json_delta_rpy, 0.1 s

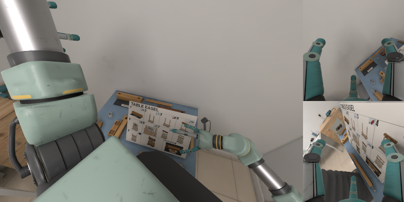R 390 116 236, -21 85 -49, 44 -36 -82, 142, tips 0 -82 147, 71 41 147, -71 41 147. L 215 594 664, 95 9 -30, 8 -100 -4, 142, tips 0 82 147, 71 -41 147, -71 -41 147. Base. Head 42 46. Camera 85 56 785, 51 46 -73, 66 -75 0

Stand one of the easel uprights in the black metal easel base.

{"right": {"position": {"x": -17.9, "y": 8.4, "z": -28.1}, "rotation": {"roll": -1.7, "pitch": 2.0, "yaw": 0.3}}, "left": {"position": {"x": -0.3, "y": 0.1, "z": 0.0}}}
